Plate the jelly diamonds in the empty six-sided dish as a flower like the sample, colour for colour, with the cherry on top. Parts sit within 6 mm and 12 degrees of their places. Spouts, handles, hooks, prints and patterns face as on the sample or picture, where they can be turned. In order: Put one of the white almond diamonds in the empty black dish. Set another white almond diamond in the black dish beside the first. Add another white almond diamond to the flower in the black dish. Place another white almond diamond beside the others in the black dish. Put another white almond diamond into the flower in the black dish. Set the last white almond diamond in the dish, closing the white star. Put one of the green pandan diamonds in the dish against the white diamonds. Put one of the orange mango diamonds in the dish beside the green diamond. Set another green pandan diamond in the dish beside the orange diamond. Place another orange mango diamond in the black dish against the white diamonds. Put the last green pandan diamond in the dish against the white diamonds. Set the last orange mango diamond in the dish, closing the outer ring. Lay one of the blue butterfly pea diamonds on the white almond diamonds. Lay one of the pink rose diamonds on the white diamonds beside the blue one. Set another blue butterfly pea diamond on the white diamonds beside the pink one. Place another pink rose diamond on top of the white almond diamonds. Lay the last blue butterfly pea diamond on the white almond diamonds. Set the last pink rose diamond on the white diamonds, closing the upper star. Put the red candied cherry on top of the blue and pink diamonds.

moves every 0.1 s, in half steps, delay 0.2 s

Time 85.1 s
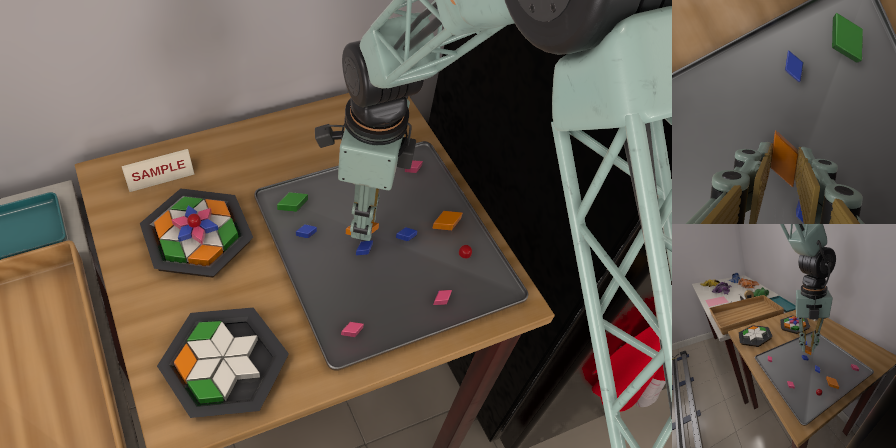C554 R521738424500600501522499598026e549563353

R437502405496488502500
R437500405496486502500
R439498405496486502500
R437500407496488502500
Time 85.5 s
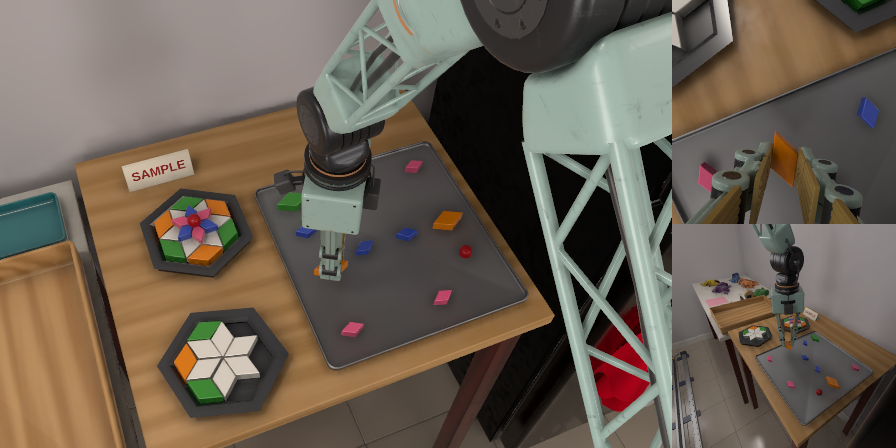C554 R508738403500600502512498599026e540557343

R437502405496488502500
R437502405496488502500
R437502407496488502500
R439502407496488502500
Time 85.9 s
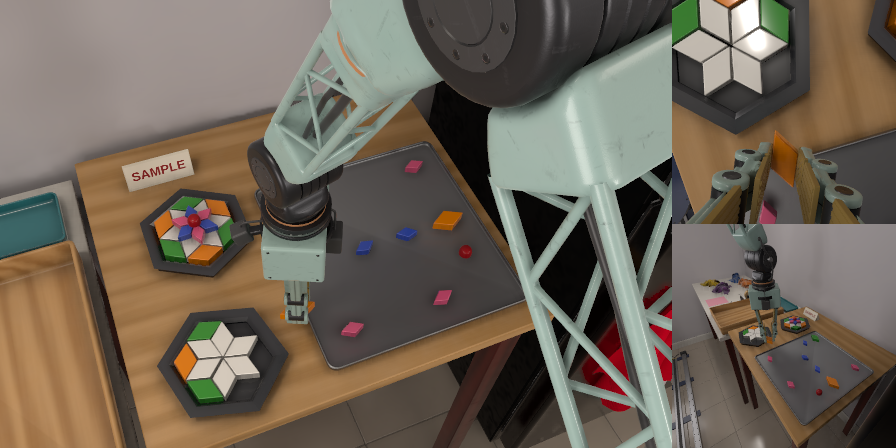C554 R494738383501600502503498600026e531553332

R442506414496486502500
R449508424496488502500
R462508442496490502500
R472506457498492502500
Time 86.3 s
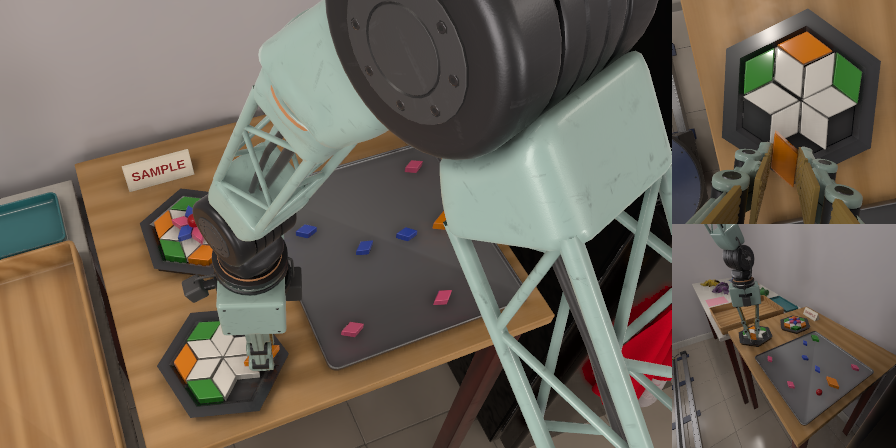C554 R482738364501600502493499600026e522551321

R484504476498494502500
R491502489
hold
R500502500
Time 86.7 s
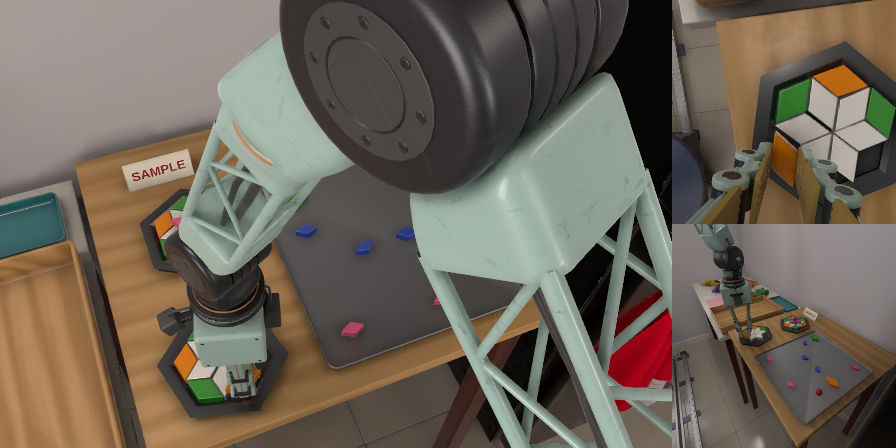C554 R477739356501600502488499599026e517551316

R500502500498500502500
hold
hold
R502504500
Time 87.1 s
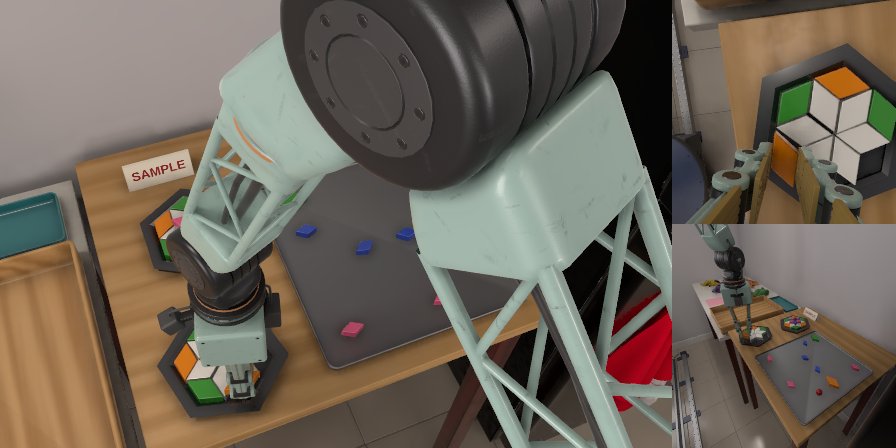C554 R476740356500600500488500599026e517551317

R504510500
R502516500
R500516500
R498514502
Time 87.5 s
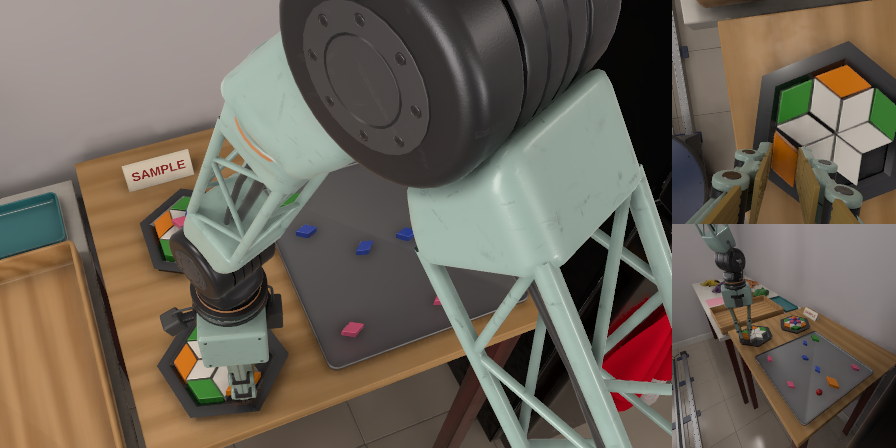C554 R477741356500600500488500599026e516552317

R498508502
R498506502
R500502502500500500514
hold
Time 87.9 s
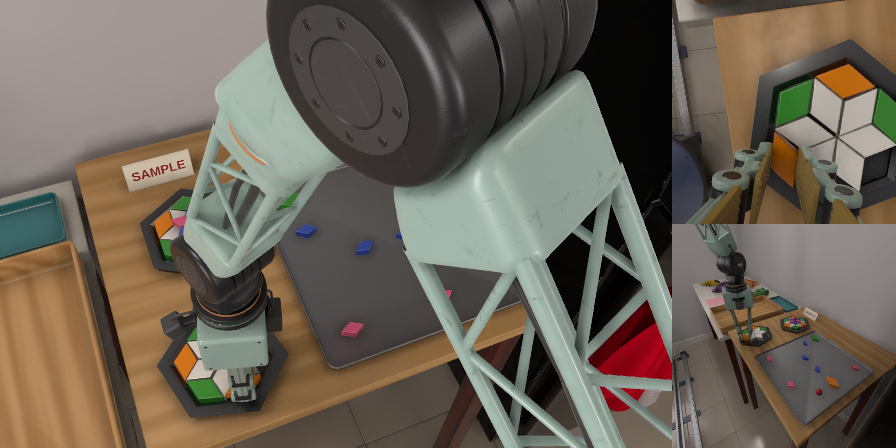C554 R477744356500600500488500599026e515554319

R500500500
hold
hold
hold
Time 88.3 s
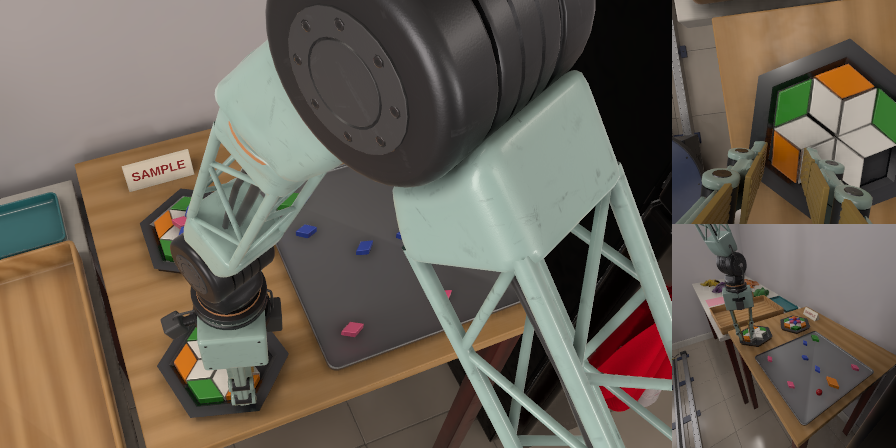C554 R477744357500600500488500599040e515554319

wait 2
R500496500
R500492500
R501488506500502500500
R503484514500504500500
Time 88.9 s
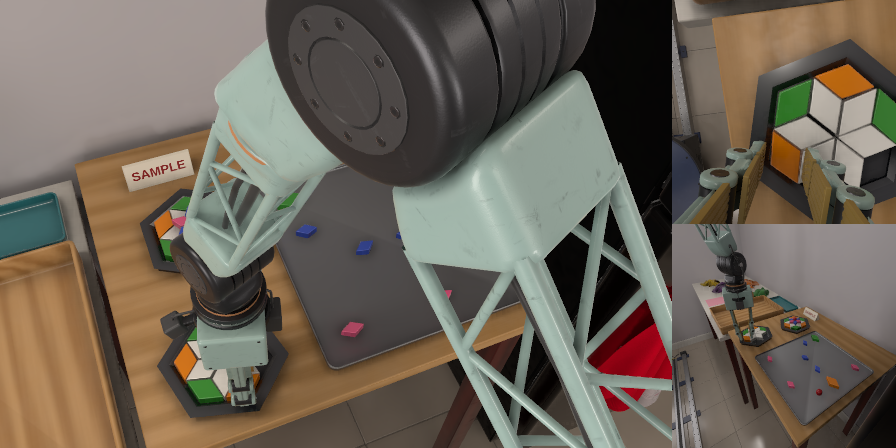C554 R477744357500600500488500599040e515554319

R506482537500506500500
R510482561500506500500
R513486586500506498500
R514490600500506500500
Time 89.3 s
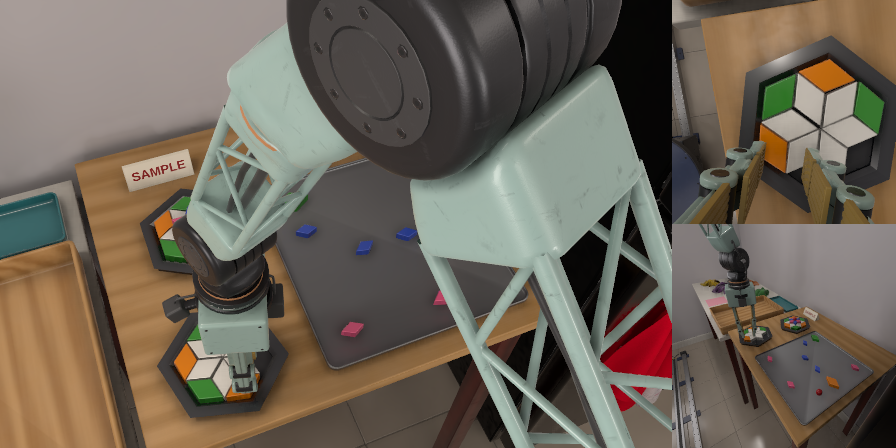C554 R477740362500600500491500600040e517553320

R517496606502506500500
R519500609502506500500
R517502606502506500500
R517502606504506498500
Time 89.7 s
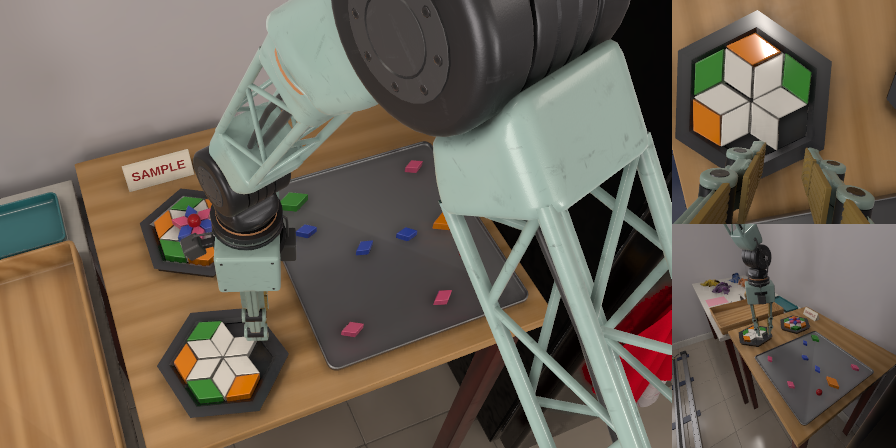C554 R481738383500600499495501600040e522556329

R517502606504506498500
R517500606504506500500
R519502609504508500500
R517502606506508501500
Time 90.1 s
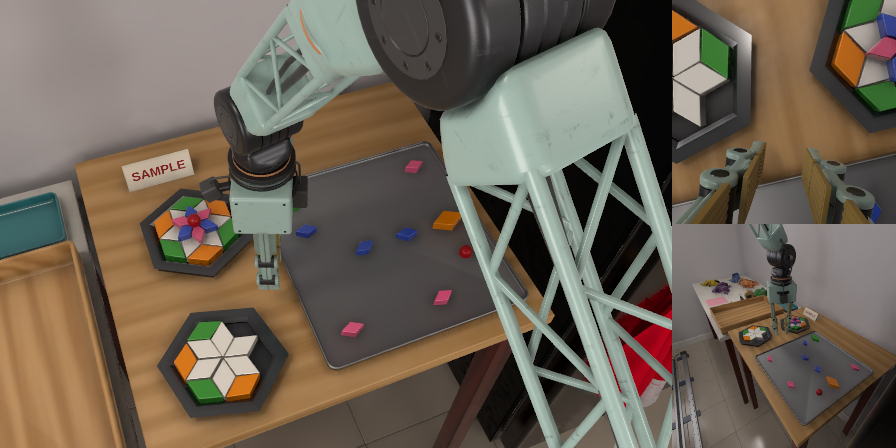C554 R484738406500600498500502600040e526563341

R515504608506506501500
R517506604504506498500
R516508598504506498500
R513508586504506500500
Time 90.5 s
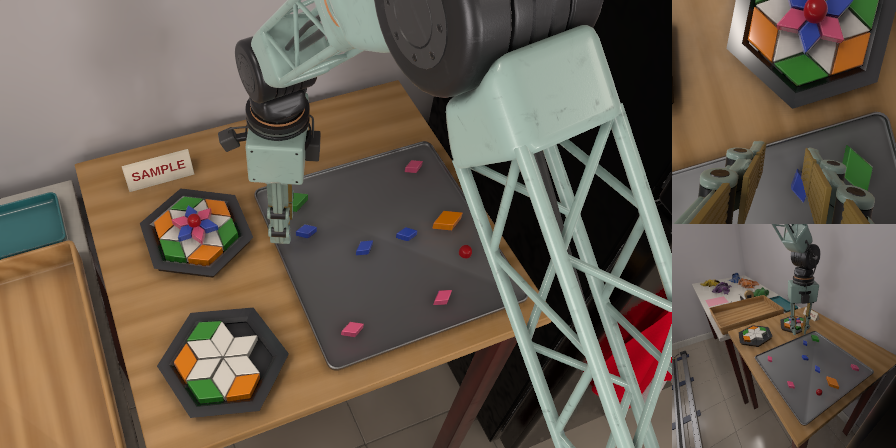C554 R488739429500600498505502600040e529572353

R509508565506506501500
R507508547
R504506524504502500500
R501504512
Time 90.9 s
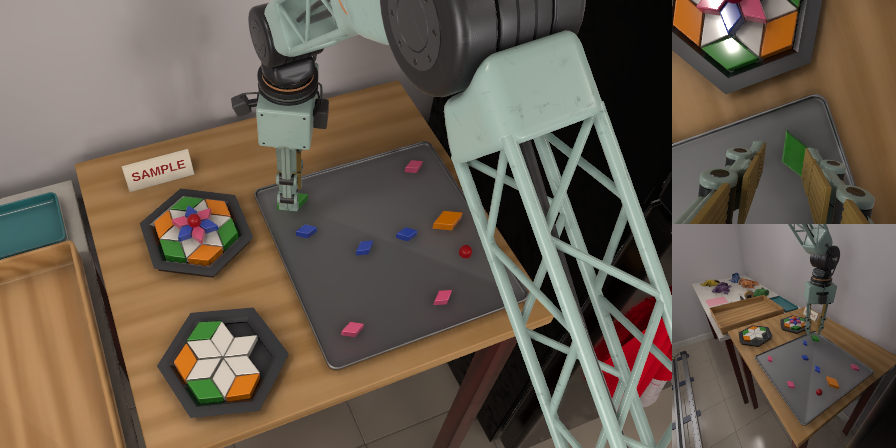C554 R491740445500600498509502600040e532582363

R500502504
hold
hold
hold
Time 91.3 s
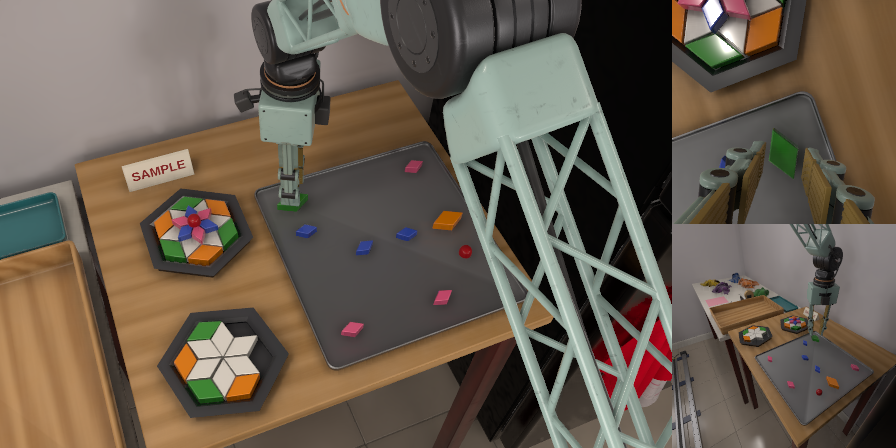C554 R491741448500600499510501600040e532584365

R500510498
R502518496
R502524496500498500500
R502524498
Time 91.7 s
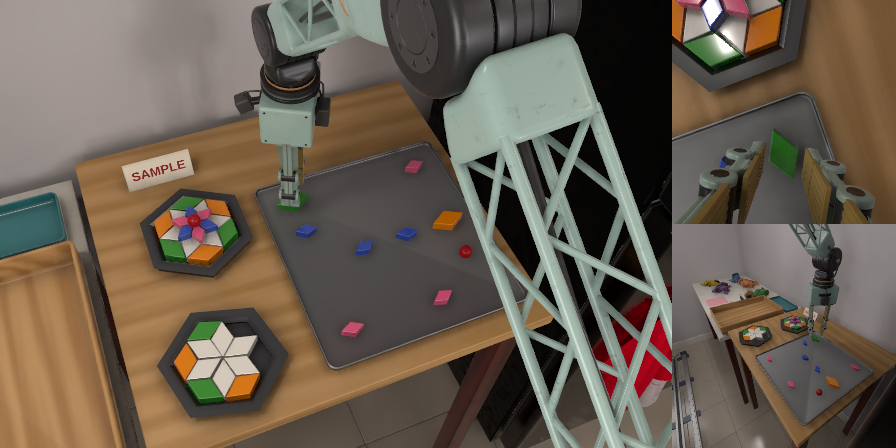C554 R491742448500600500510500600040e532584365

R500520500
R500516500
R500508500
hold
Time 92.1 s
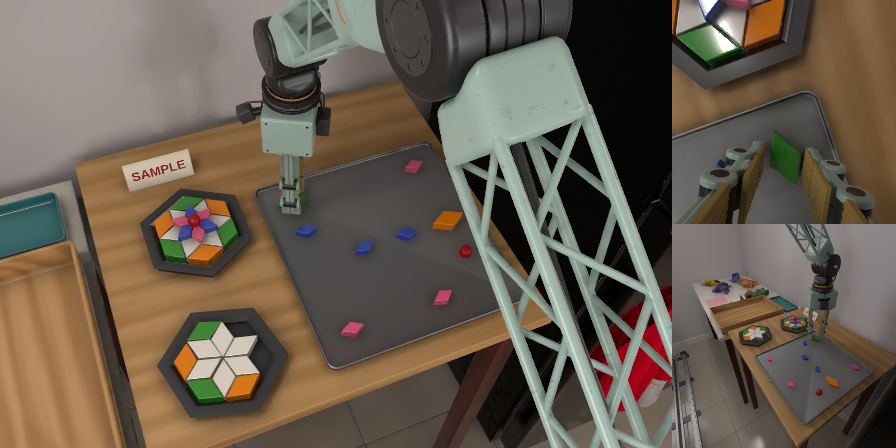C554 R492747447500600500509500600040e531586366

hold
R500500500500500500485
hold
hold
hold
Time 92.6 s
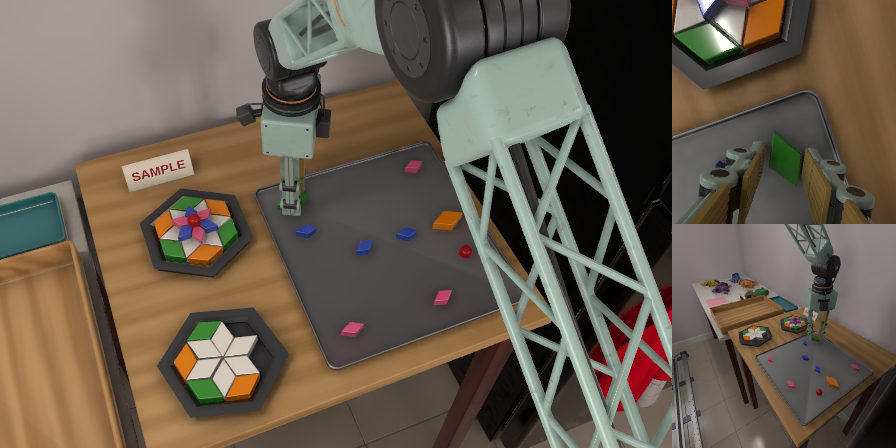C554 R492748447500600500509500600040e531587367

hold
hold
hold
hold
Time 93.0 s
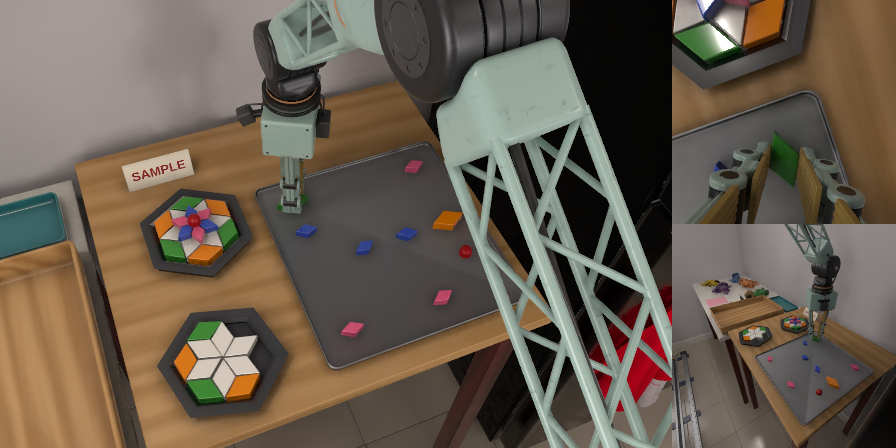C554 R492748447500600500509500600028e531587367

R500494500
R500486500502498500500
R498478496502490500500
R497472486500480500500
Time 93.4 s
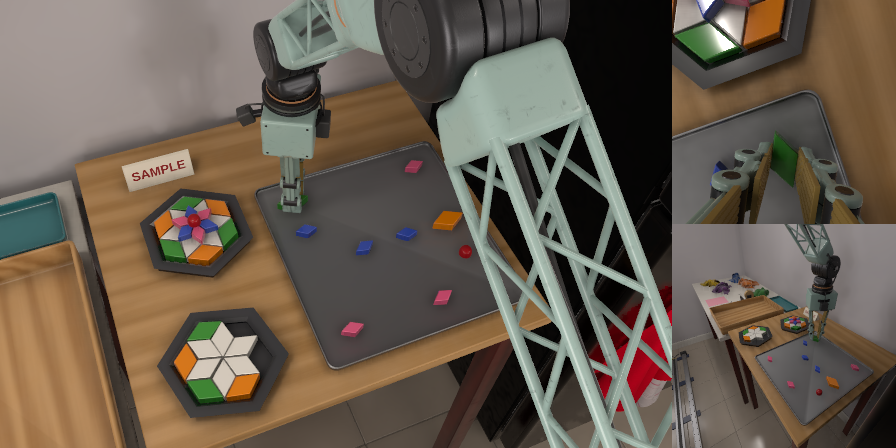C554 R492747447500600500509500600026e531586366

R495470467498472500500
R495468447498466500500
R493474429500464498500
R490484417500466498500
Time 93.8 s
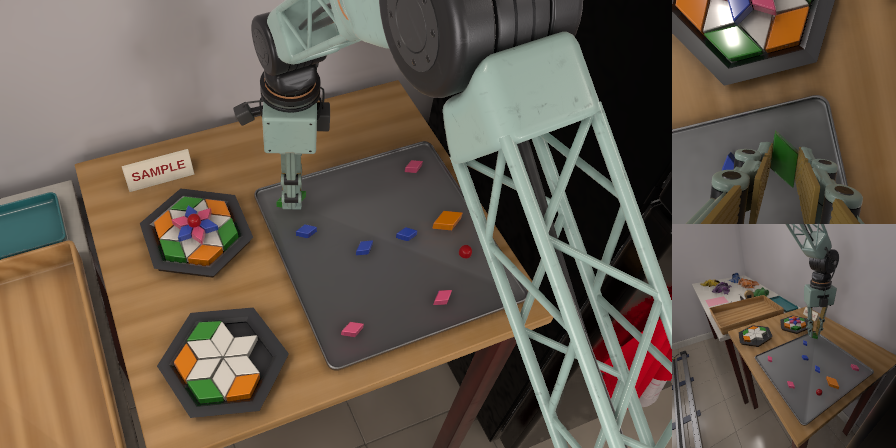C554 R491742444500600500495500600026e532581363

R487492410498466500500
R489496410496464500500
R489500410496464498500
R489502410496464498500
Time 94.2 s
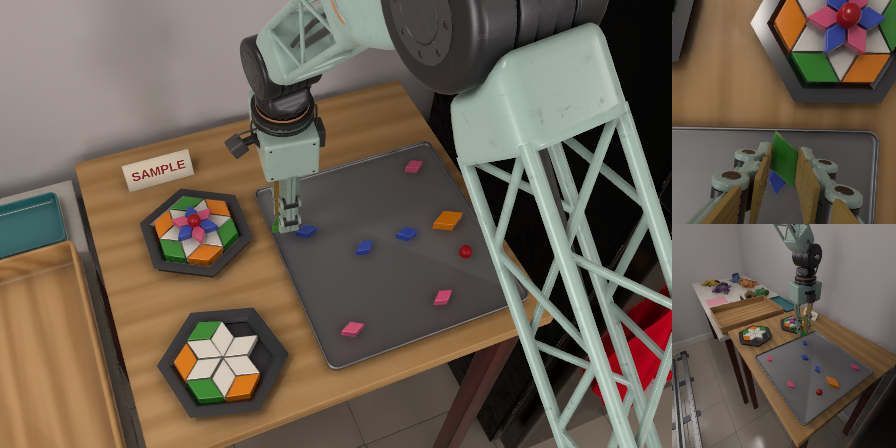C554 R489738427500600502470498595026e530571352

R489500410496464500500
R491500411496466500500
R489500410496466500500
R489500410496464500500
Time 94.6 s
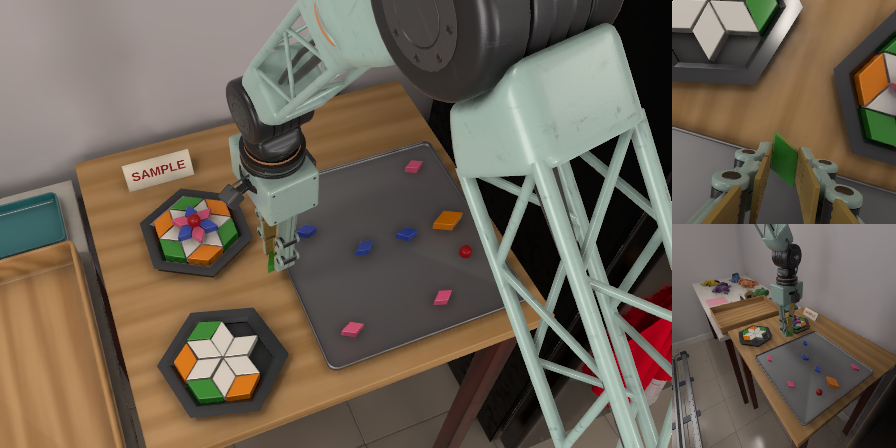C554 R487738408500600502445499583026e528563343

R489502410496464500500
R489504412496466500500
R490506419496466500500
R491506429496466500500
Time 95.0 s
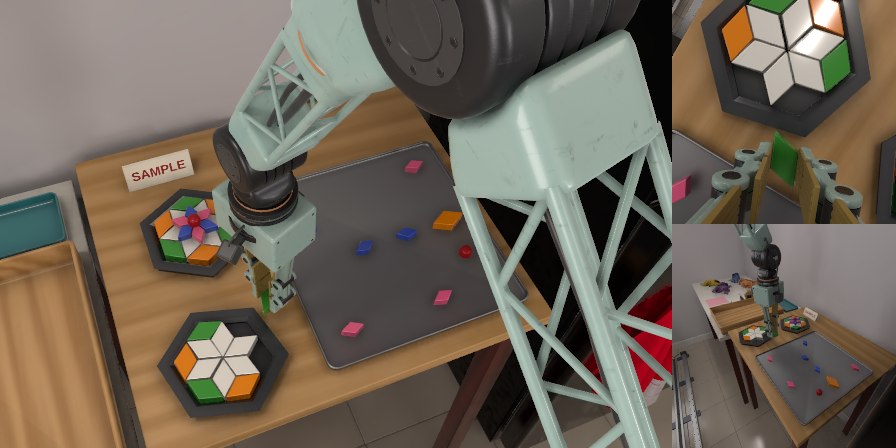C554 R485738389500600502425499566026e525557333

R494506443496470500500
R494506461498476500500
R498504480498484500500
R499502492
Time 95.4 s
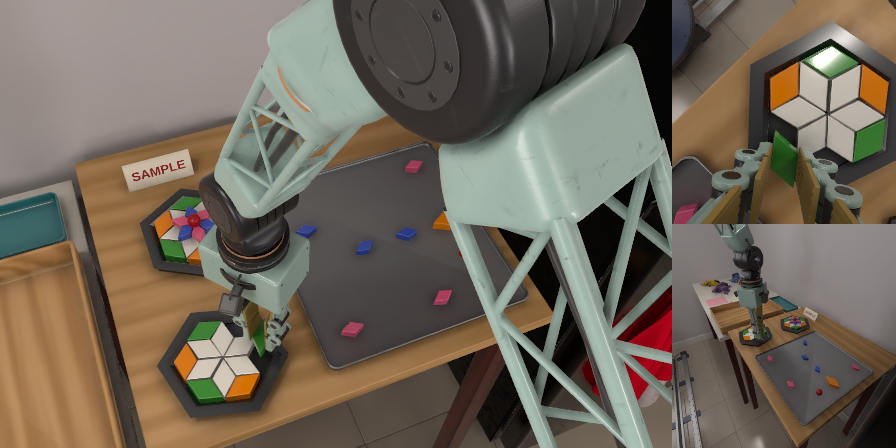C554 R483739373500600501411499546026e522554326

R500502498
hold
R500500500498500500500
hold
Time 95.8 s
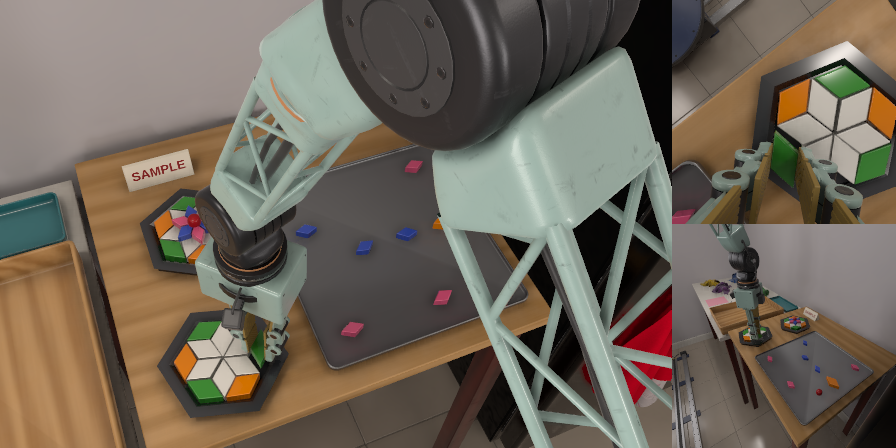C554 R482740370500600501408500539026e521553325

R500500500
hold
R502504500
R504510500
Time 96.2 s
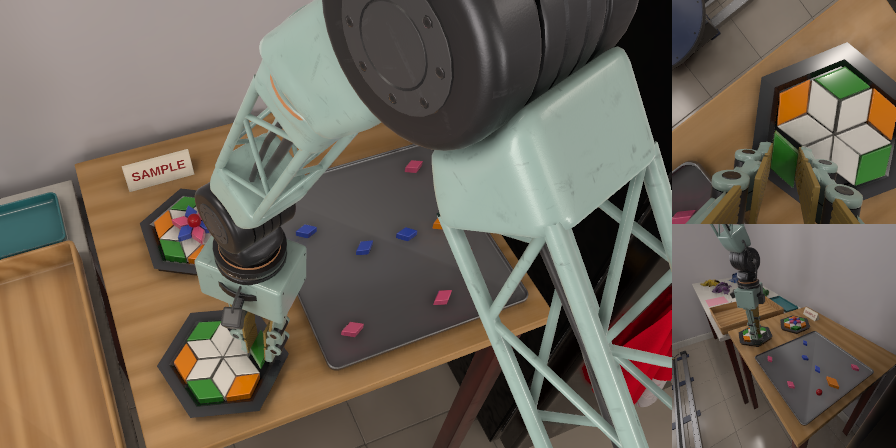C554 R482740370500600500408500539026e521554325

R504516500
R502516500
R498514500
R496510500
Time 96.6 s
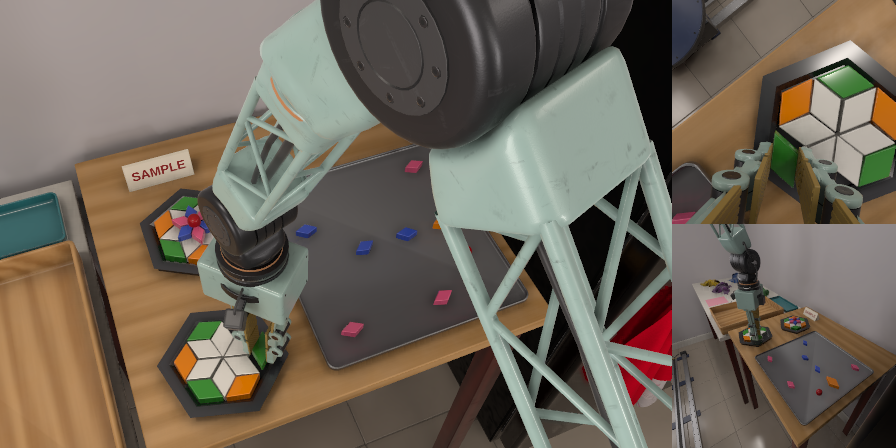C554 R483742370500600500408500539026e521555326

hold
R498502500500500500514
hold
hold
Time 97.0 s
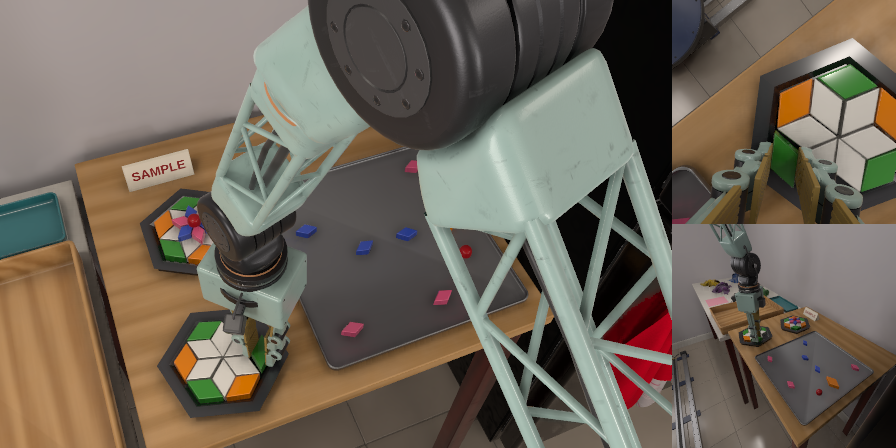C554 R482744370500600500408500539026e519556327

hold
hold
hold
R500496500
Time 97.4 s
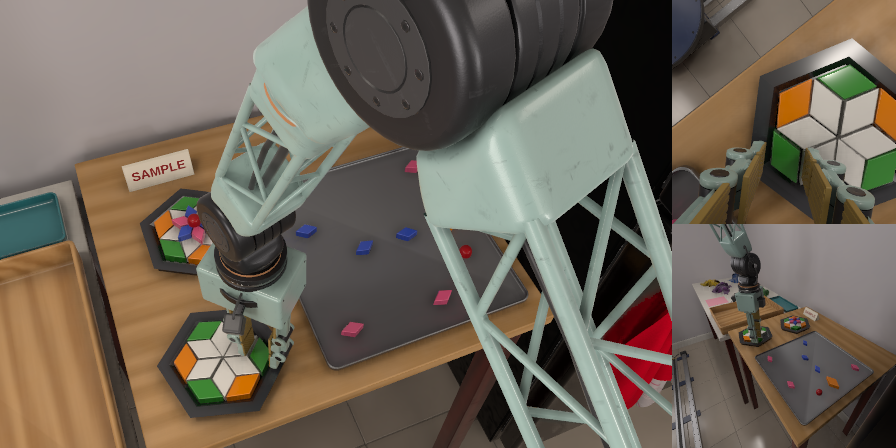C554 R482744370500600500408500539040e519556327

R500492500
R506486505500502500500
R511484511500504500500
R530482525500504500500
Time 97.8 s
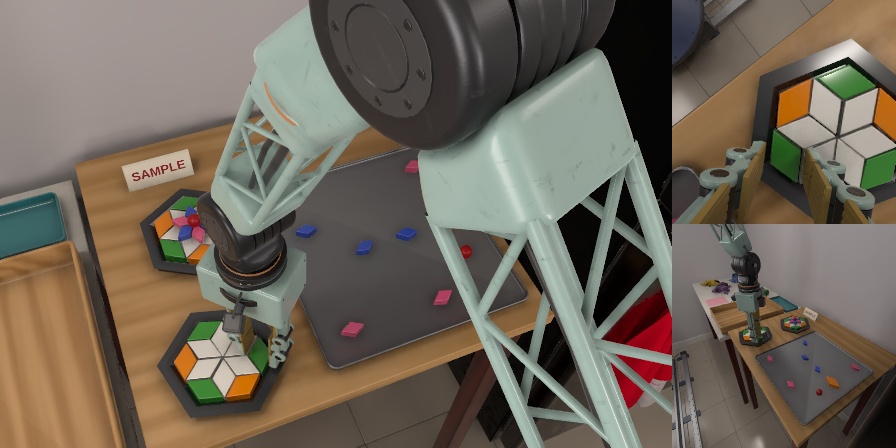C554 R482744370500600500408500539040e520556327

R548482541500506500500
R567486557500506500500
R576490566500506500500
R581496571
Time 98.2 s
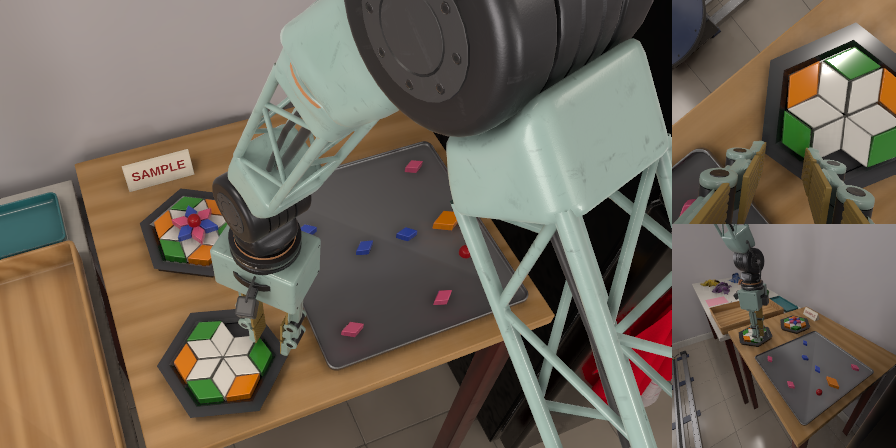C554 R488740375500600500409500542040e525553328

R583498573502506498500
R583500573502506498500
R583500571502506496500
R583500571502506496500
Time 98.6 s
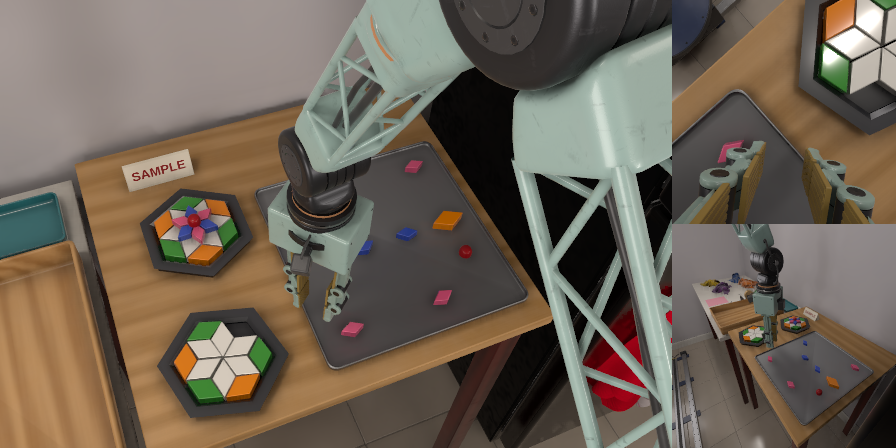C554 R505738390499600499411499546040e537554336

R581502573502506496500
R583502573502506498500
R583500573502506498500
R583500571502506496500
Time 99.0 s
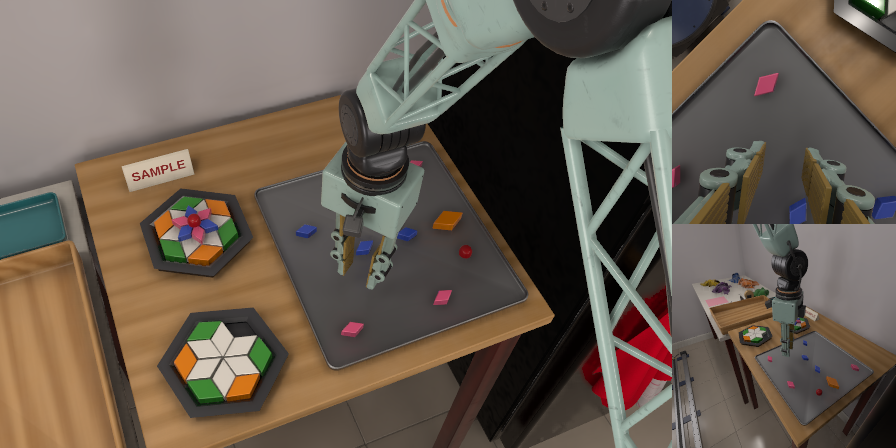C554 R523738405499600499413500550040e549556345

R583502571502506496500
R583504573502506496500
R581504571504506498500
R574506566504506498500
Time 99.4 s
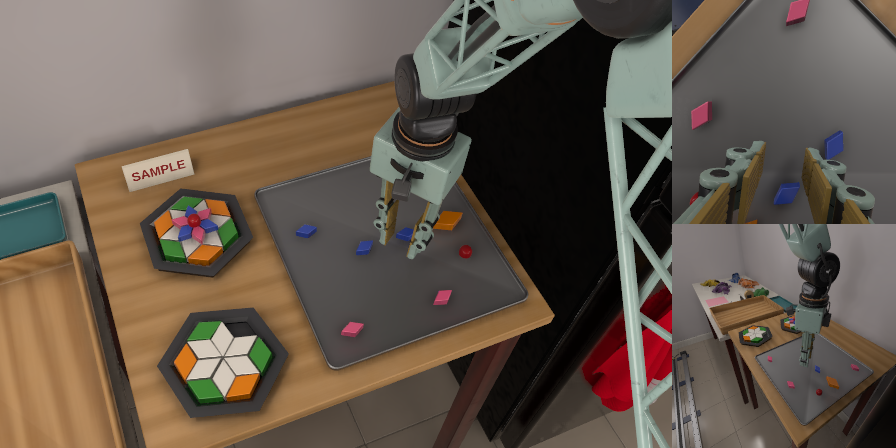C554 R541738421499600499415500553040e560559353

R567508557
R550508545502504496500
R535508532502504496500
R518506516
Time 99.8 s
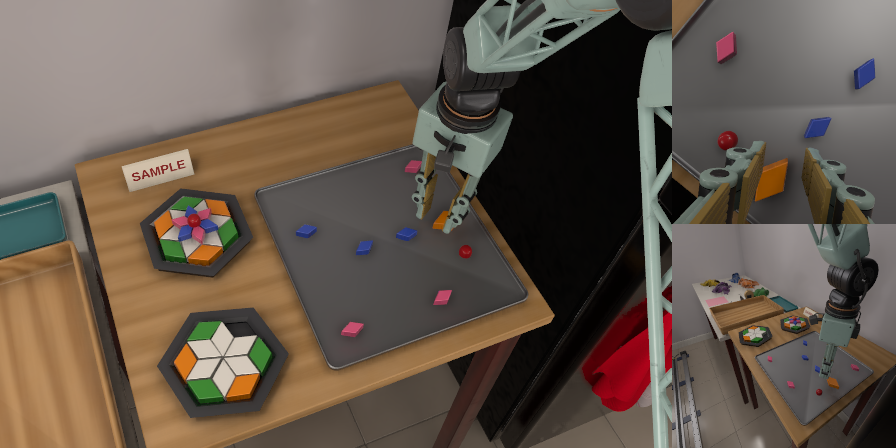C554 R557740435499600499418499557040e571564360

R509504509
hold
hold
hold
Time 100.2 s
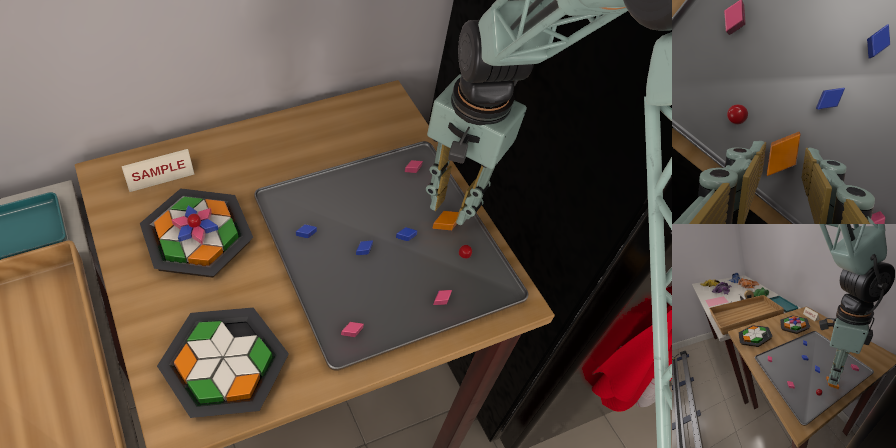C554 R562741439500600499419500558040e573567363

hold
R498508496500498500500
R499518494500494500500
R498524496500494500500
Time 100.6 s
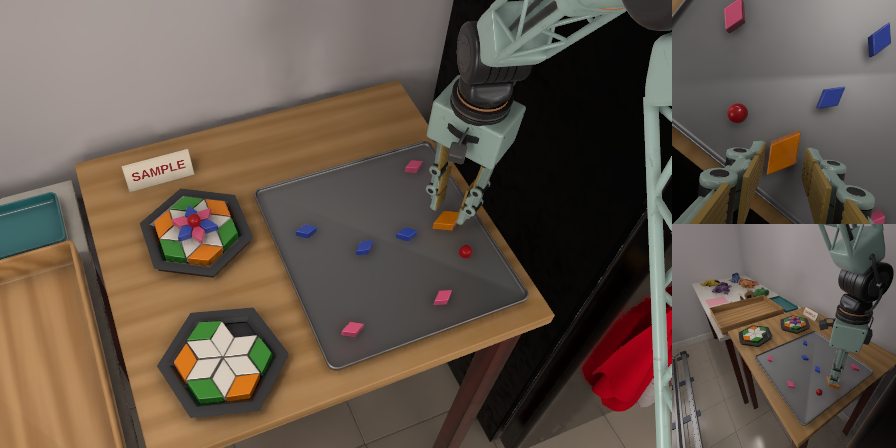C554 R562741439500600500419500558040e573567363

R498524498
R500520498
R500516500
R500508500
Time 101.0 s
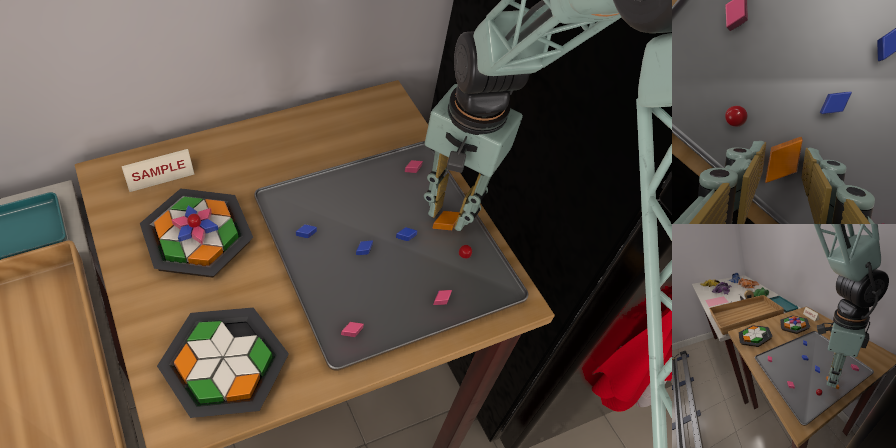C554 R562745438500600500417500555040e572569365

R500504500
R500500500502498500484
hold
R500500500500500500500
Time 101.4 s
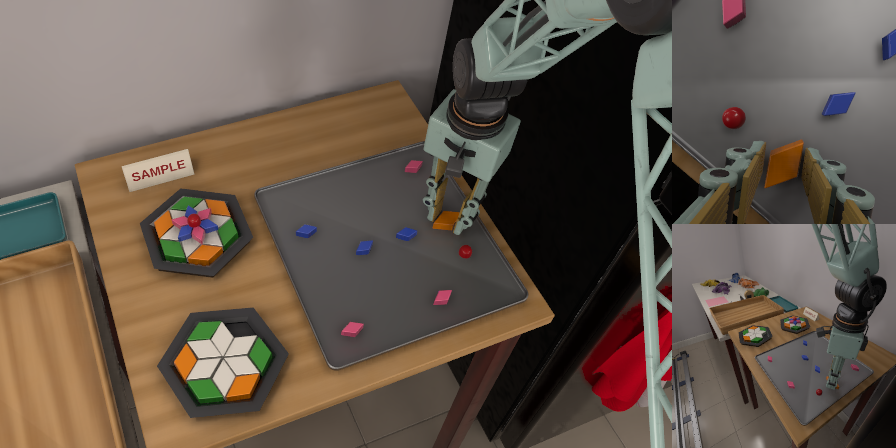C554 R562747438500600500417500555040e572570366

hold
hold
hold
hold
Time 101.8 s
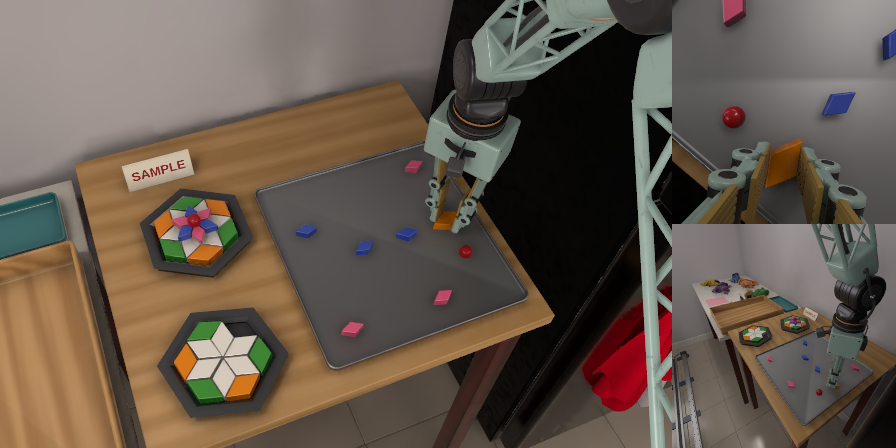C554 R562747438500600500416500555029e572570366

hold
R500496500
R498488500500502500500
R494478497500506500500
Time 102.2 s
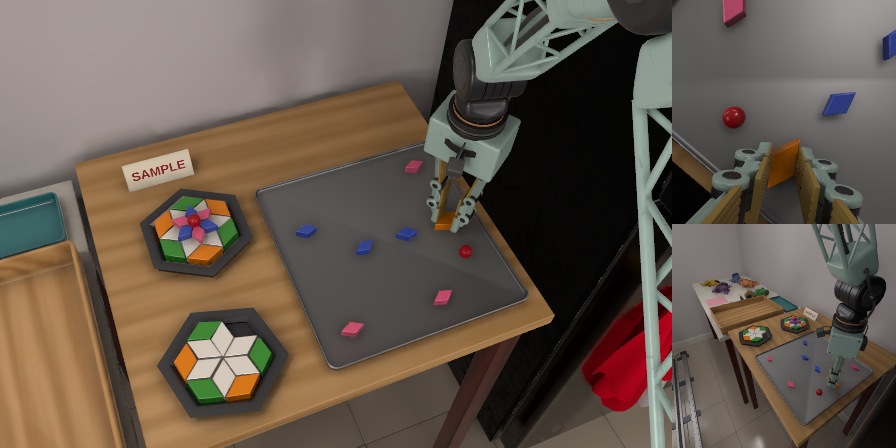C554 R562747438500600500416500555026e572570366

R487472491500512500500
R468470479500518500500
R447470466500522500500
R426476454500522500500
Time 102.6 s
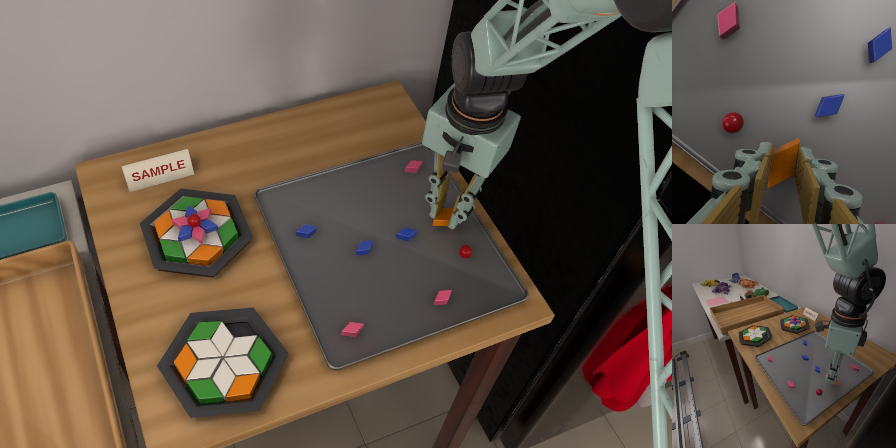C554 R560743437500600500420500560025e572567363

R415484447498522500500
R409492442498522500500
R409498442498522502500
R409500442498520502500
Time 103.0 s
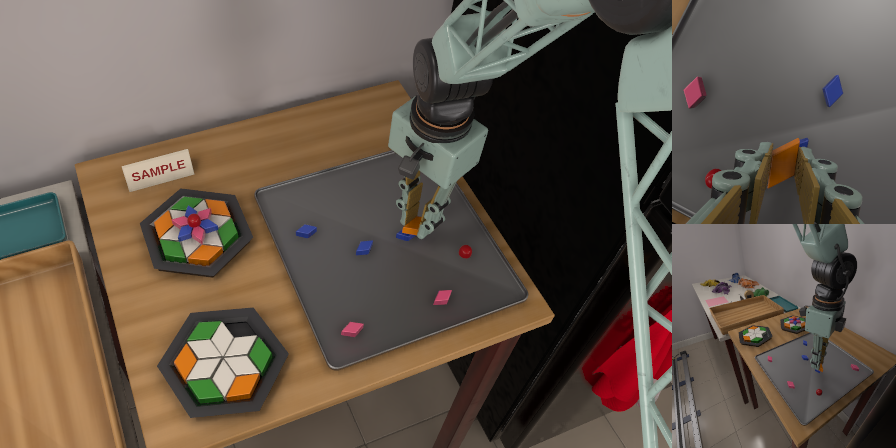C554 R544738427501600501432500573025e563561356

R409500442498520502500
R407500442498522502500
R407500442498522502500
R408500440498522504500
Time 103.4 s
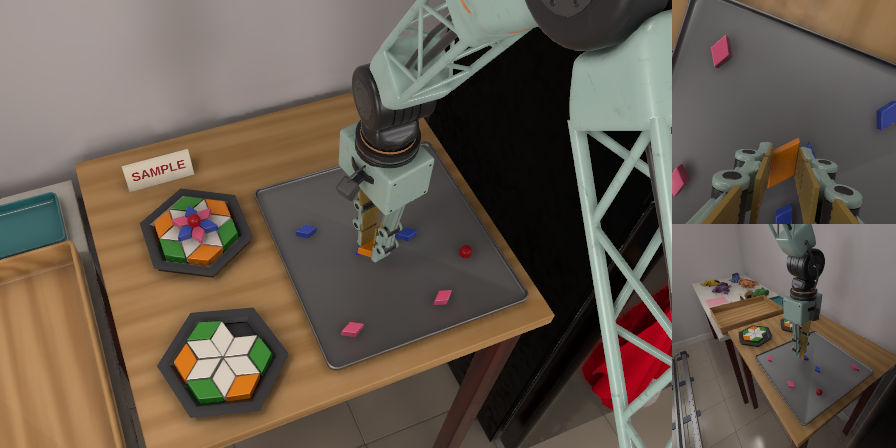C554 R524738414501600501444500583025e551559349

R409500442498522504500
R409500442498522504500
R407502442498522502500
R409504442498522502500
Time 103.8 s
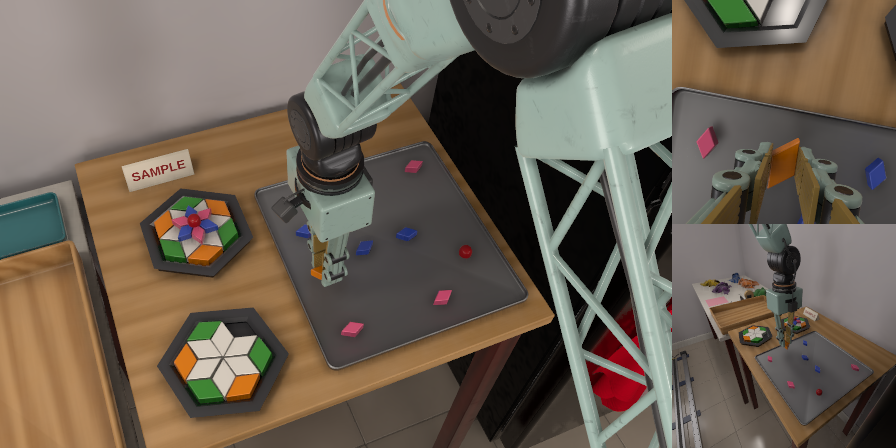C554 R505738402501600501459499591025e538557342

R411504445498522504500
R419506447498520504500
R426506452498520504500
R441506464498518504500
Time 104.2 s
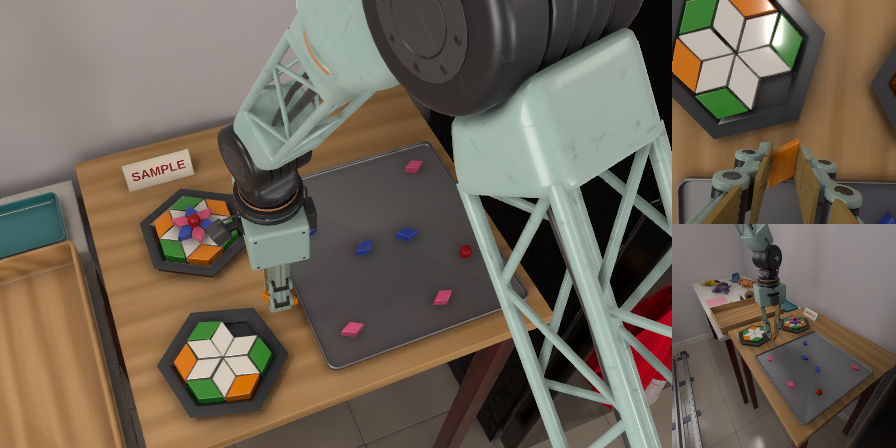C554 R485738390501600501475499597025e526558335

R460504476498516502500
R477504488
R488504495500504504500
hold
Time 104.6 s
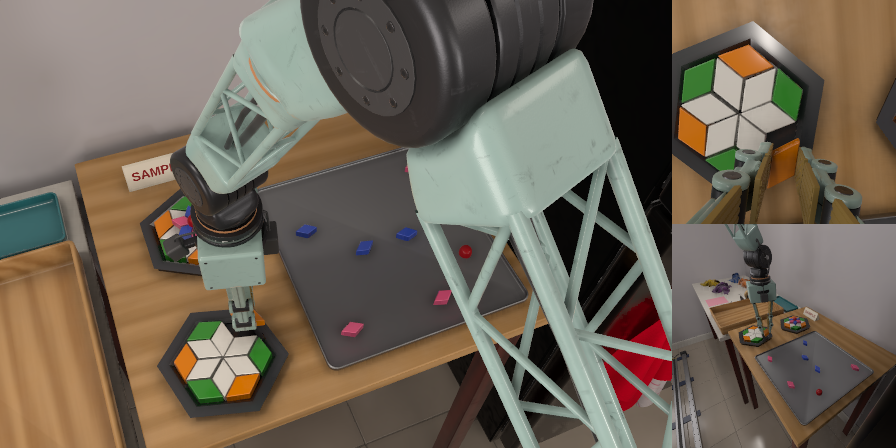C554 R474740383501600501487500599025e518559330

R502500500500500502500
hold
hold
R500504498
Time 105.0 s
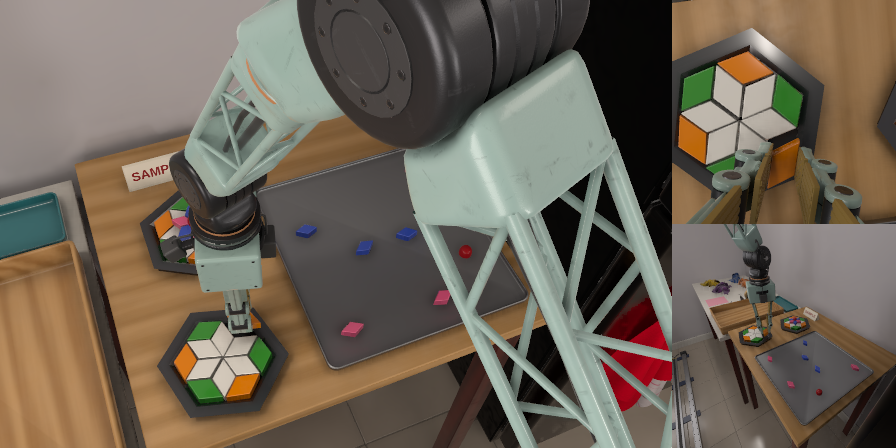C554 R474740382500600501488499599025e518559330

R502510498
R502514498
R500516498
R498514496
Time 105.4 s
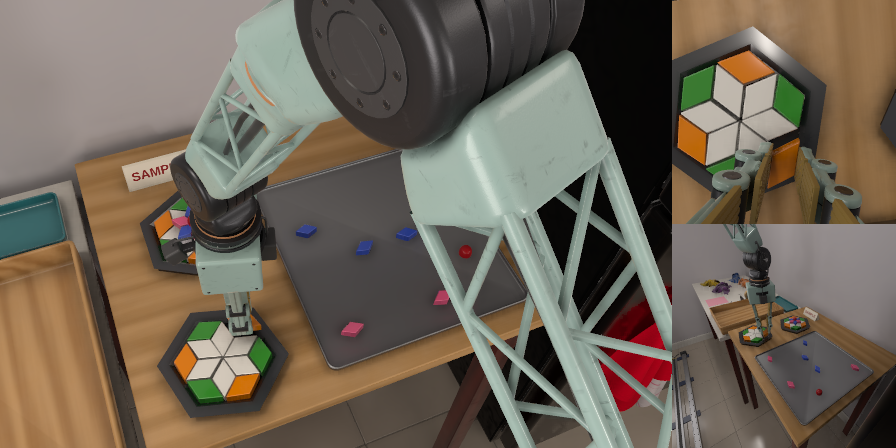C554 R474742382500600501488500599025e517560330

R498510496
hold
R500502498500500500514
R500502500
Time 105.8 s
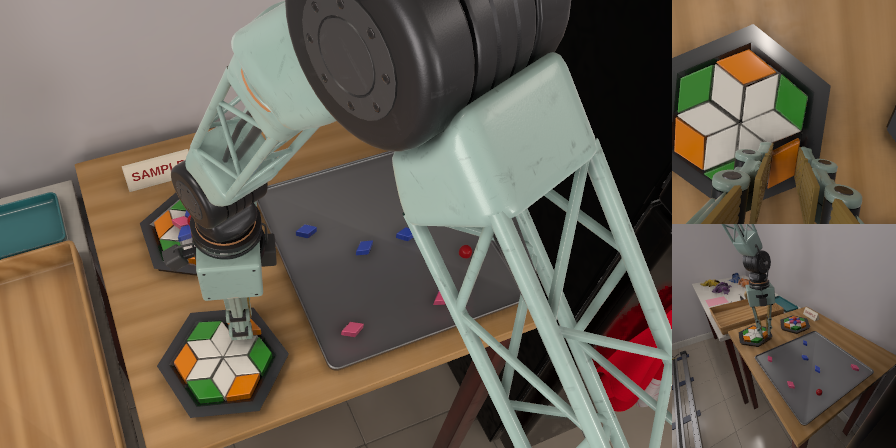C554 R474744381500600501488500599025e516561331

hold
hold
hold
hold
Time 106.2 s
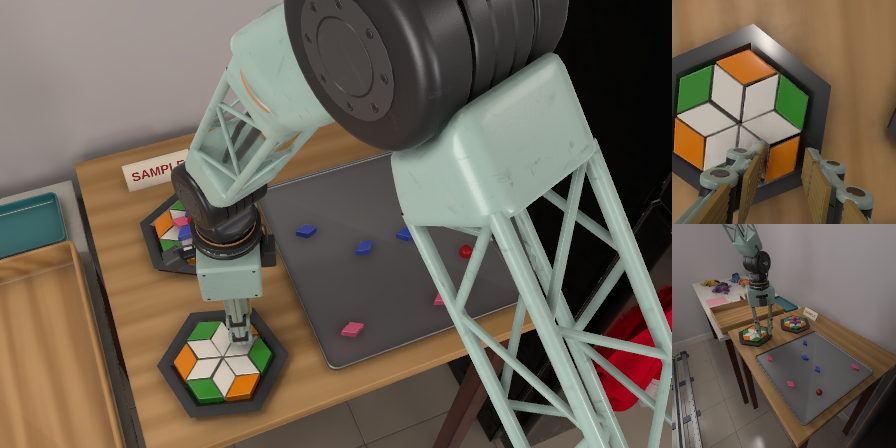C554 R474744381500600500488500599040e516561331

R500496500
R500490500
R502482504500504500500
R507476513498508500489
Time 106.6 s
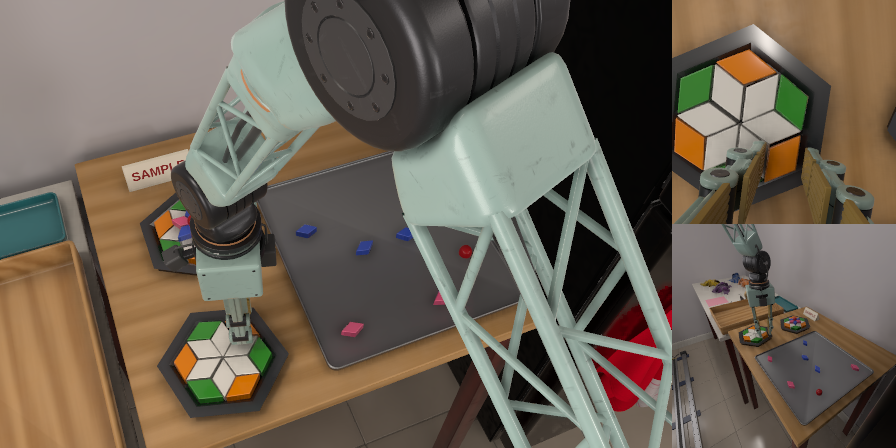C554 R474744381500600500488500599040e516561331

R517472532498512500500
R525474555500516500500
R535480574500516500500
R541488587500516500500
